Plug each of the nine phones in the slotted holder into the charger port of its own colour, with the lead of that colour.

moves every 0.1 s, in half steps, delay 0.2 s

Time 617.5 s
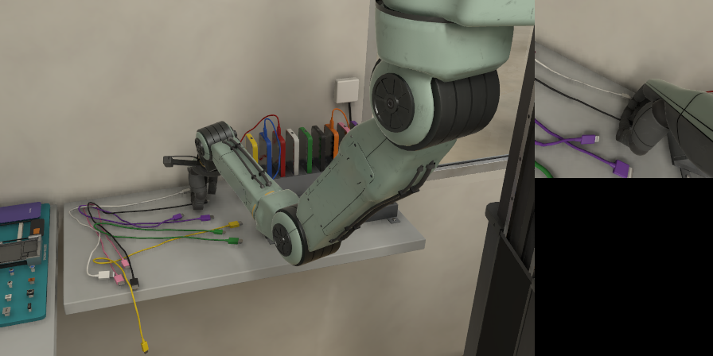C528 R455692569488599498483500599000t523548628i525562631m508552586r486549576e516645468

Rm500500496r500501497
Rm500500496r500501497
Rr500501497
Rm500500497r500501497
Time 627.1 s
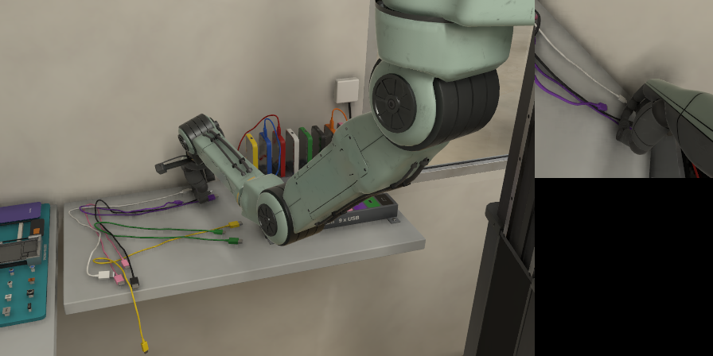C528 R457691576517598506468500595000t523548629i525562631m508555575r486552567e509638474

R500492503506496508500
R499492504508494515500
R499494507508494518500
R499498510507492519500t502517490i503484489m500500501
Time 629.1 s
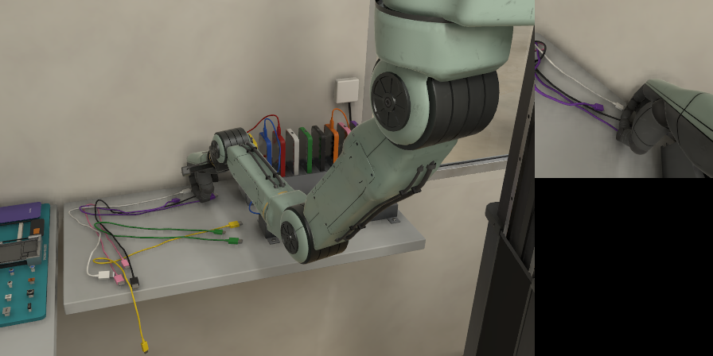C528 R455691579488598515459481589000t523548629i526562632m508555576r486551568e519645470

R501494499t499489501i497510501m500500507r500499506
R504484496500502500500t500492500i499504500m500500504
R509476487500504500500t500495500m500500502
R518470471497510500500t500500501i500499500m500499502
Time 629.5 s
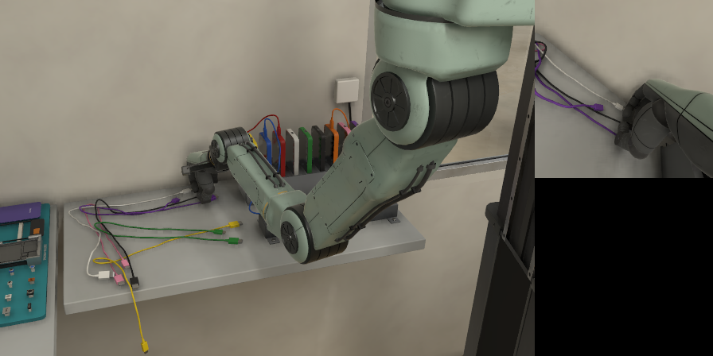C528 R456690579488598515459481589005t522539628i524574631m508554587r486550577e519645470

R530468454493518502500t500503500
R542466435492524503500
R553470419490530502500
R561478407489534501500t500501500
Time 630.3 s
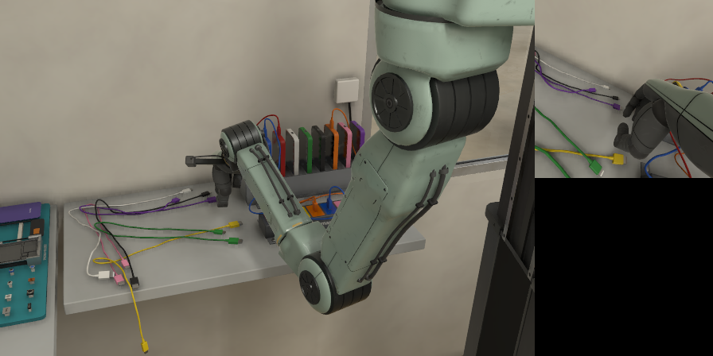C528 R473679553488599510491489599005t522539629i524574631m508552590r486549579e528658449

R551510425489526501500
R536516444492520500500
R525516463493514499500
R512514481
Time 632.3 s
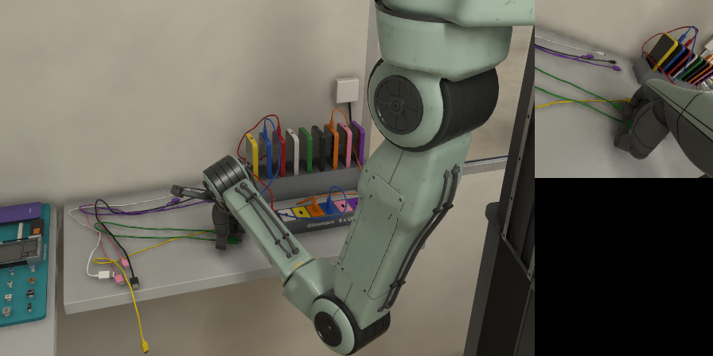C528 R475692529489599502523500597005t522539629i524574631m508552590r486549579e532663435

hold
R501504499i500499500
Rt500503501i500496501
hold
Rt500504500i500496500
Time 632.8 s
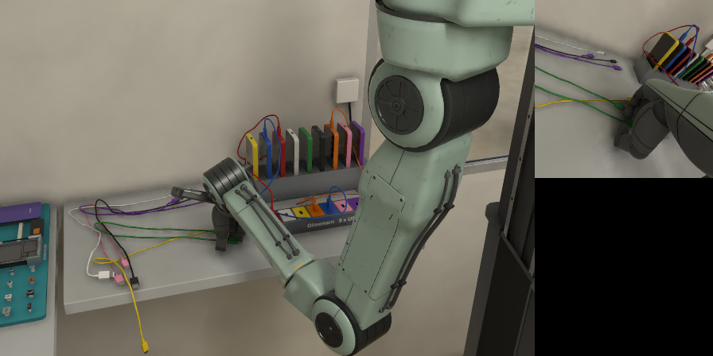C528 R475692529488599503523500597005t522539628i524574630m508552590r486549579e532663434

Rt500503500i501495500
Rt500503500i501495500
Rt500503500
Rt500503500i500496500
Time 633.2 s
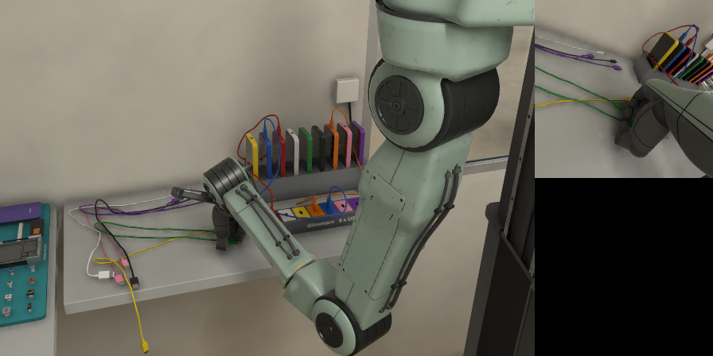C528 R476692529488599503523500597000t522543628i524569630m508552590r486549579e532663434

Rt500503500i500496500
Rt500503501i500496500
Rt500503501i501496500
Rt500504500i501496499
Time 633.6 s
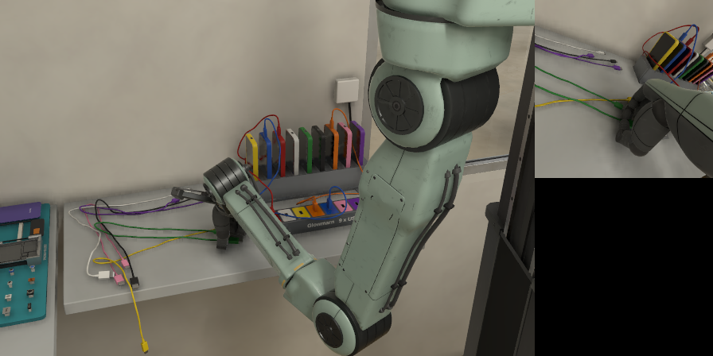C528 R476692529488599503523500597000t522546628i525564630m508552590r486549579e532663434

Rt500505497i501494497m500500499
Rt502517490i503483489m500500497r500500497
Rt505527481i506475480m500499496
Rt505530478i507473477m500500496r500500496
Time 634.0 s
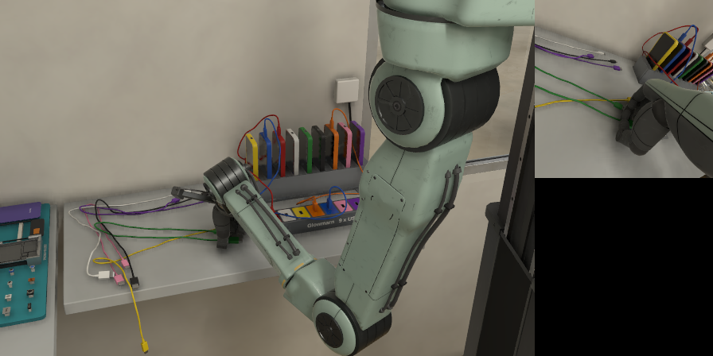C528 R476692529488599503523500597000t523547629i525563631m508552590r486549579e532663434

Rt505529479m500500496r500500497
Rm500500496r500500497
Rm500500496r500500497
Rm500500496r500501497
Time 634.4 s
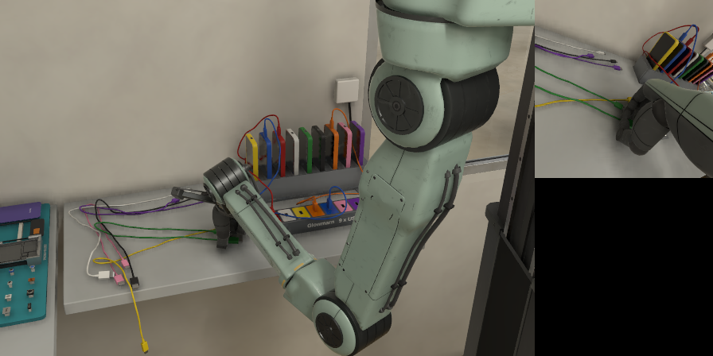C528 R476692529488599503523500597000t523548628i525562630m508552585r486549575e532663434

Rm500500496r500501497
Rm500500496r500501497
Rr500501497
Rm500501498r500501497
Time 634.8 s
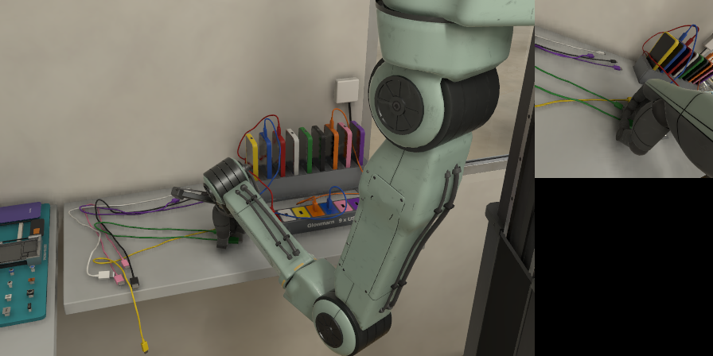C528 R476692529488599503523500597000t523548628i525562630m508552580r486550571e532663434

Rr500501498
R501498499m500502499r500501499
R501488499m500501499
R500474500t505529479i507473478
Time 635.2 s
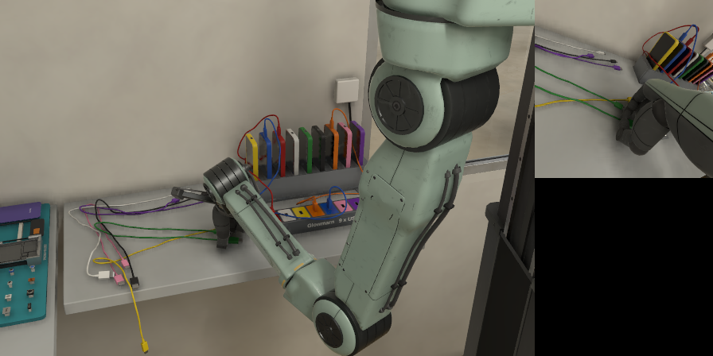C528 R476692529488599503523500597000t523548628i525562630m508553577r486551568e532663434

R500468500
R500480500
Ri507473477
hold
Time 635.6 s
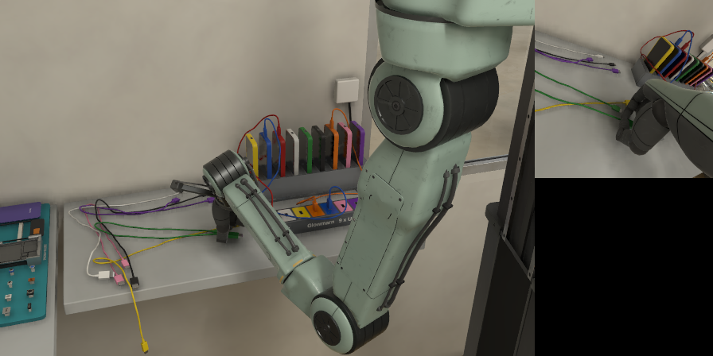C528 R476687529488599503523500597000t523548629i525562631m508554576r486551568e531662435

hold
hold
R500496494500504500500
R499492486500510500500
R496490478501518501500
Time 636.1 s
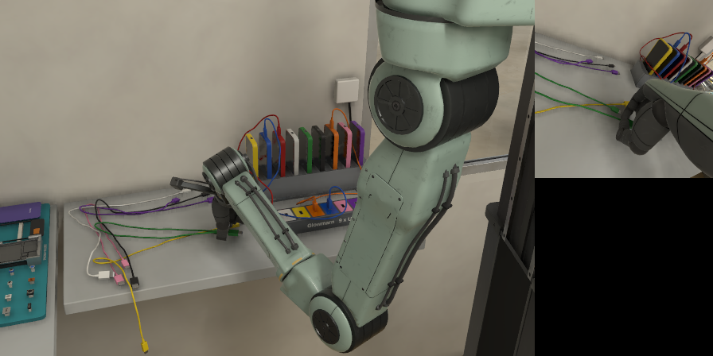C528 R476687529488599503522500597000t523548629i525562631m508554576r486551568e531662436

R491488468502524504500
R482488457500532508500
R476492449499538510500
R470498444501542514500
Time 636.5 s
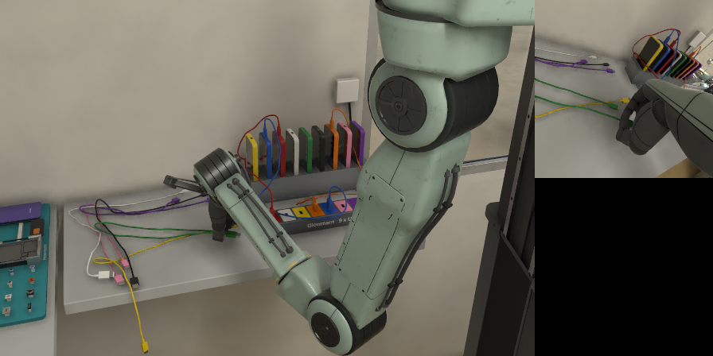C528 R474684524487599505535500594000t523548629i525562631m508554576r486551568e530662434

R464504444500544518500
R464510450497546521500
R469516459497544524500
R474520472497540521500
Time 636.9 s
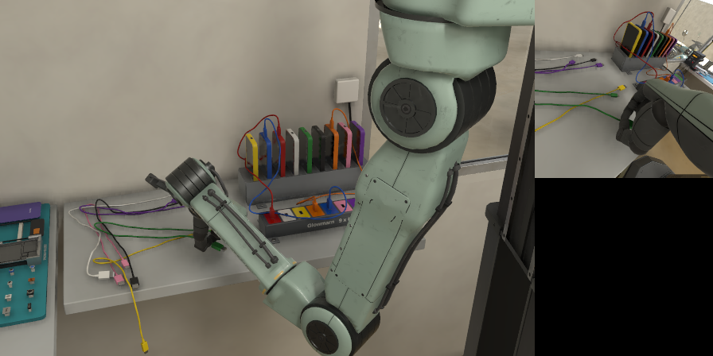C528 R468684513478597512562505578000t523548629i525562631m508554576r486551568e527662432

R482520481494534519500
R490518494494526516500
R494518500495520512500
R497512503498512506500
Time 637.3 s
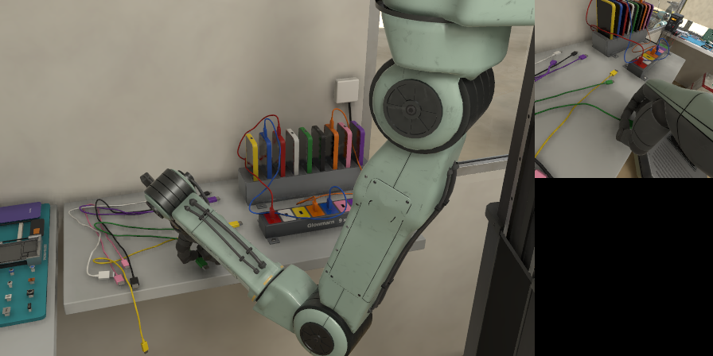C528 R461687506467593518581518555000t523548629i525562631m508554576r486551568e524662431

R500504503497504503500
R501502501t504526481i506475480
Rt504525482i506476481
R500500500
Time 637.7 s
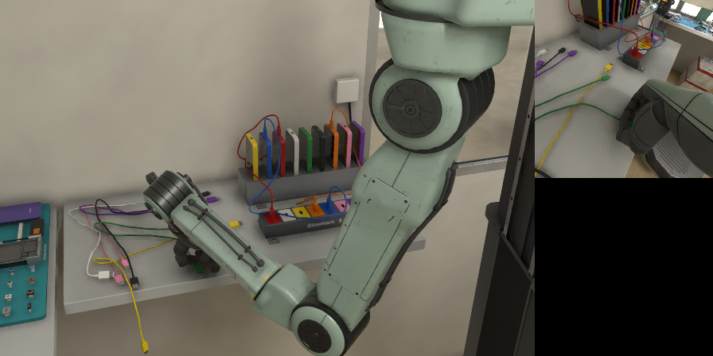C528 R461690506464591520585524546000t523548629i525562631m508554576r486551568e524661432

Rt503522485i505479484m500501499r500501499
Rt503520487i504481486m500501498r500501498
Rt502514491i503487490m500500502r500499501
Rt500501497i500501497m500497509r500498506
Rt500492499i499511499m500499509r500498509
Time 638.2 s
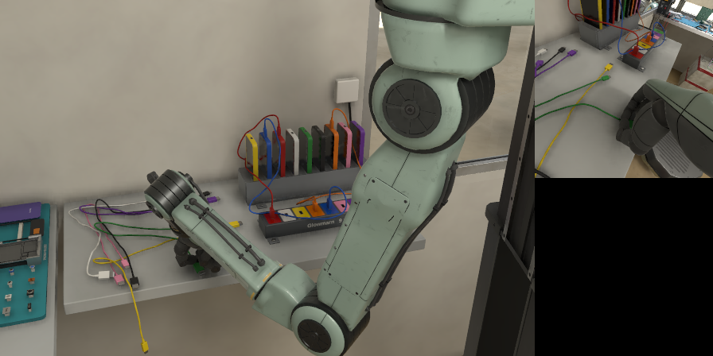C528 R461690506463591519585524546000t523548629i525562631m508555575r486552567e524661432

Rt499490500i498512500m500499511r500499507
R503498500t499490501i498511501r500499507
R503494500t499495501i499504501m500499504r500499505
R500488500501496499500t500499500m499500502r500499504
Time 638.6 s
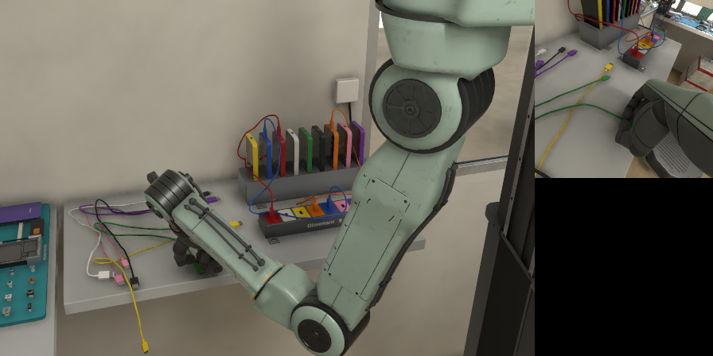C528 R461690506463591519585524546000t523543628i524571630m508553584r486550574e524661432

R496482499501490499500i500499500
R493478499503480500500i500499500
R490478499506468500500
R486480498508454497500
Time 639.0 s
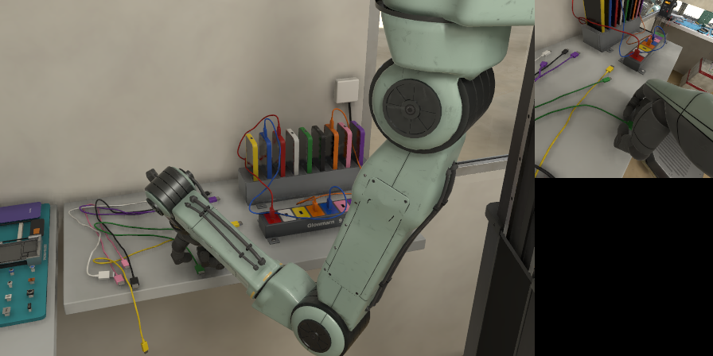C528 R461688506463591518584524549006t522538628i524575631m508552589r486549580e524661432

R481484497510444495500
R481488497508440497500t500500501
R481488497510440498500
R480488498510440498500
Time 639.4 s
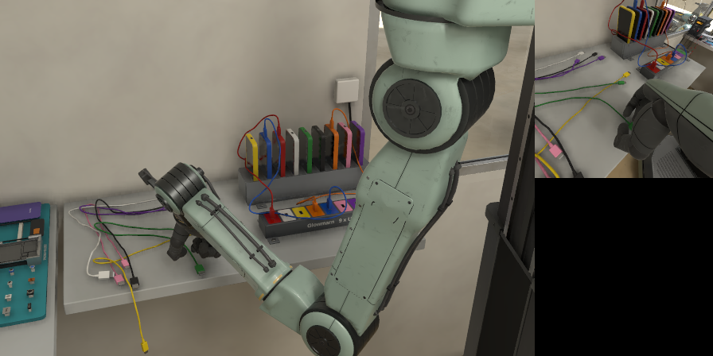C528 R457683506461591510563519576006t522538628i524575631m507552589r486549580e528663430

R479490497511438497500
R477492496511438497500
R477494496510438498500
R476494497510438498500
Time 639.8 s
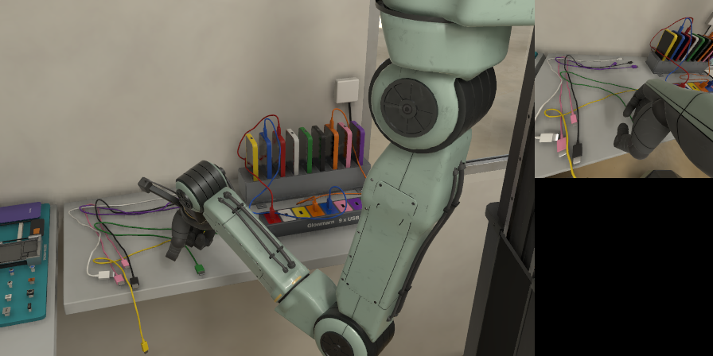C528 R453681504462592498521511597006t522538629i524575631m507552589r486549580e533664427

R476496497508438497500
R476496497508438497500
R474496496510438498500
R474496496510440498500
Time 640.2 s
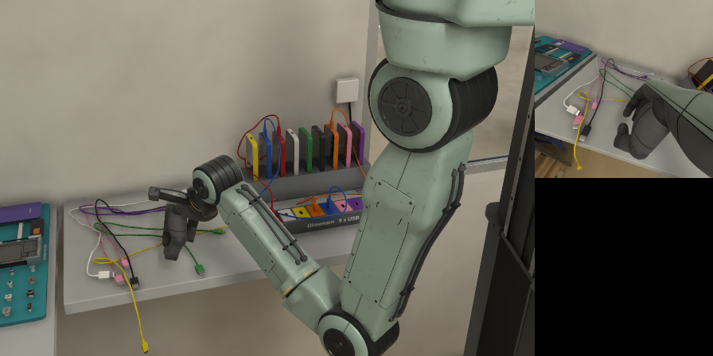C528 R448680503468594488474504596006t522538629i524575631m507552589r486549580e534664429

R474494496508440497500
R474496496508438497500
R474496496508438497500
R473496495510438495500
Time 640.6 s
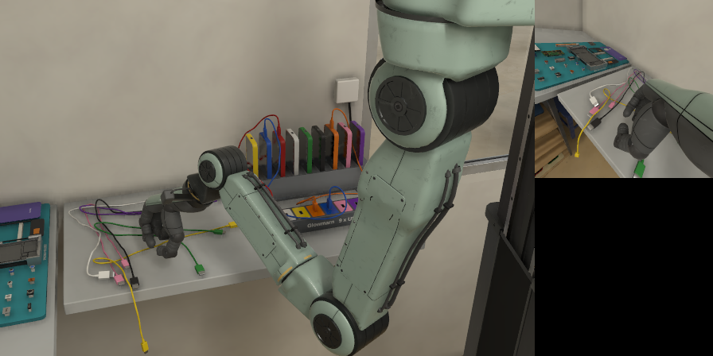C528 R442679502478596482432499574006t522538629i524575631m507552589r486549580e530662435

R473494495510438495500
R474494493508438497500
R476496494508440497500
R478502494508444497500
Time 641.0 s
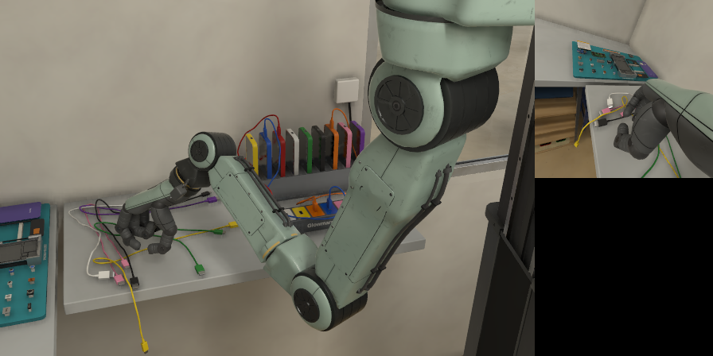C528 R437678501491598482406497534006t522538629i524575631m507552589r486549580e523658445

R480508496507452498500
R486512495504464498500
R490516496503476497500
R494518498501488499500
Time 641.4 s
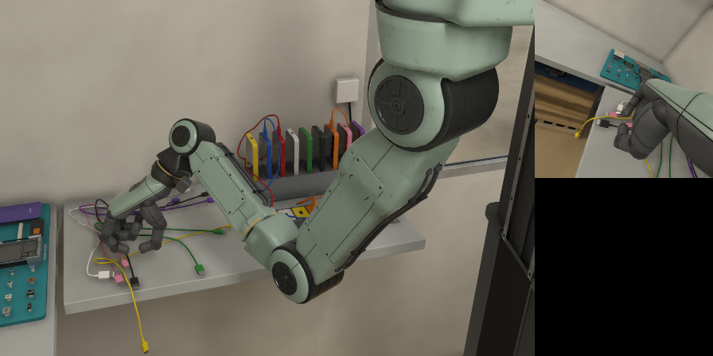C528 R432679500500599487400499491006t522538629i524575631m507552589r486549580e515652454

R499514499
R500508500
hold
hold
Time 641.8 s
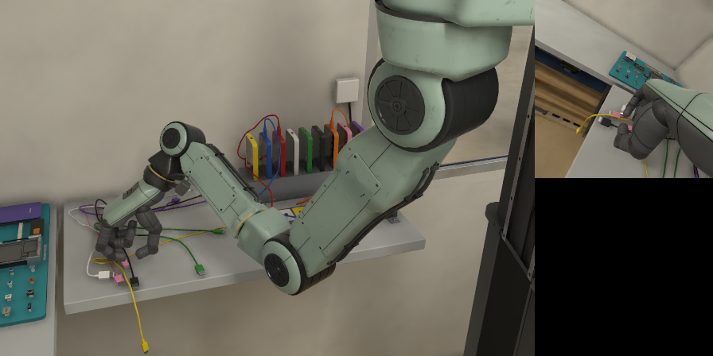C528 R431682499503599488402500479006t522538629i524575631m507552589r486549580e512650456

R507512495500498500500
R512526492500496500500
R511534494500496500500
R507534495
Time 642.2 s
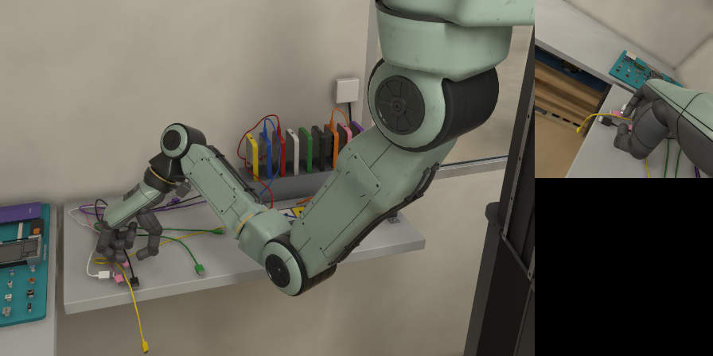C528 R431683499503599488402500479006t522538629i524575631m507552589r486549580e513651456

R503528497
R500520500
R501512501
R504512501
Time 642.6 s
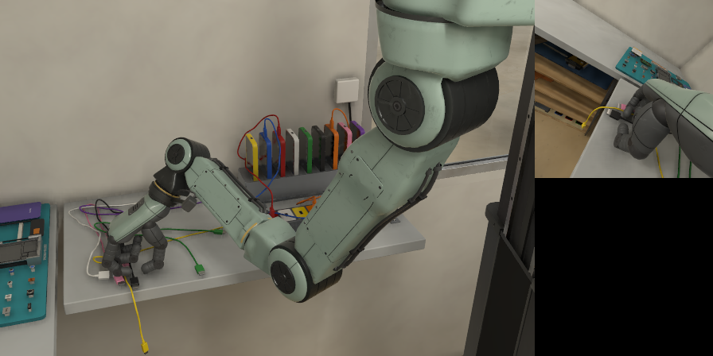C528 R433691498503599488403500477006t522538629i524575631m507552589r486549580e515652454

R503512500501500499500
hold
hold
hold
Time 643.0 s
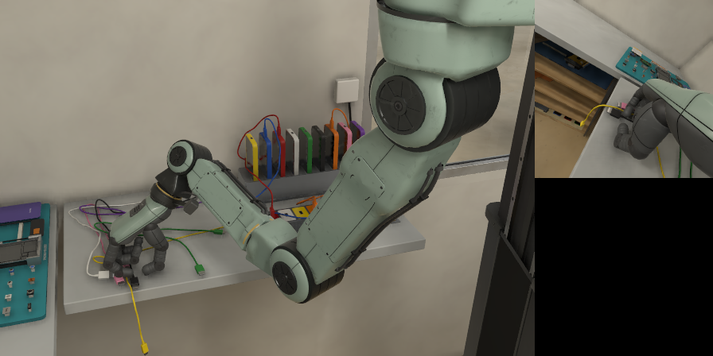C528 R433691498502599488403499477005t522538629i524574630m507552589r486549580e515653454

Ri499501502
Rt500502500i500500502
Rt500505500i500496501
hold
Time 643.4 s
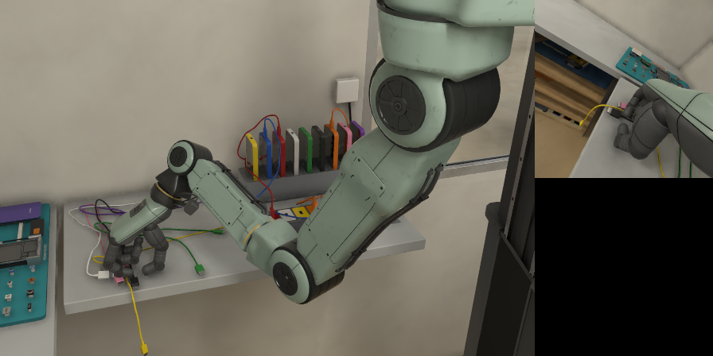C528 R433691498501599489403499477005t522538629i524574630m507552589r486549580e515653453

Rt500504499i500496500
Rt500503499i500495500
Rt500503500
Rt500503500i500496500
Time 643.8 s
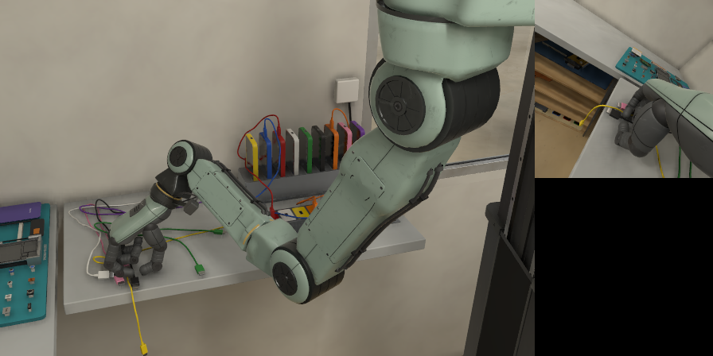C528 R433691498501599489403499477000t522543629i524571630m507552589r486549580e515653453

Rt500503500i500495500
Rt500504500
Rt500504500i500496500
Rt500504500i500496500
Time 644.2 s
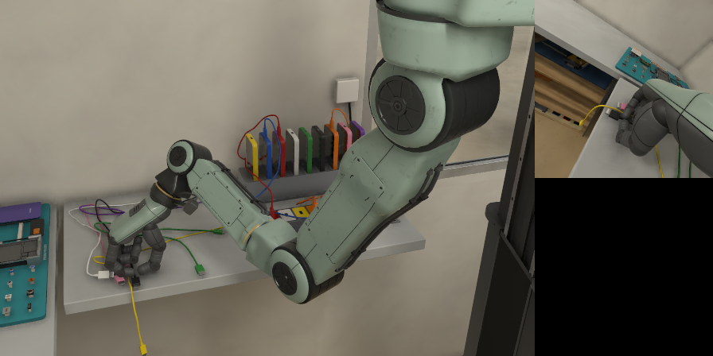C528 R433691498501599489403499477000t522546629i525567630m507552589r486549580e515653454

R503512497t500504500i500496500
Rt500505500
Ri501496499
Rt501501499i500499500
